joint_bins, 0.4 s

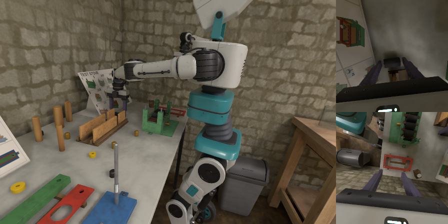R joints 135 66 -111 128 -64 95 -42, 320 -265 272, 0 0 -100, 98 21 0, 68. L joints 79 0 -93 39 -95 79 -39, 596 55 20, 0 0 -100, -98 -21 0, 76. Torso joints 375. Base. Camera -88 821 430, 38 -86 -34, -90 -43 10

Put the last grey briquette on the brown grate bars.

128 128 128 128 128 128 128 136 128 128 128 128 128 128 128 106 128 128 128 128
